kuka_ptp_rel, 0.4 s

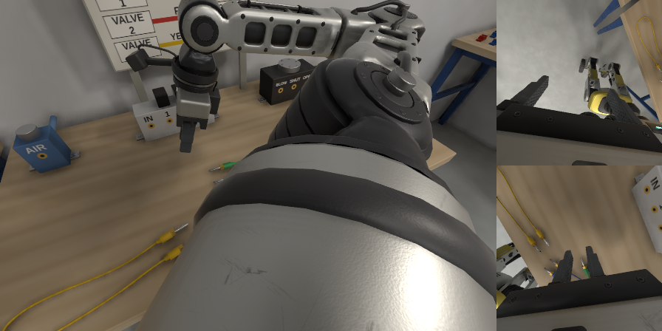R joints 112 104 -105 138 91 -81 2, 302 -335 139, 25 17 -95, 55 -84 0, 26. L joints 25 123 23 129 -33 102 -135, 199 278 351, 0 0 -100, 0 -100 0, 110. Torso joints 417. Base. Head -69 49. Camera 68 -73 437, 24 -62 -75, -93 -36 0

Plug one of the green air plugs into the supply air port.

R: PTP_REL {A1 -2.16, A2 18.45, A3 -5.05, A4 -7.12, A5 0.47, A6 3.87, A7 -33.24}
L: PTP_REL {A1 -0.09, A2 -0.02, A3 -0.04, A4 0.05, A5 -0.08, A6 -0.09, A7 0.00}
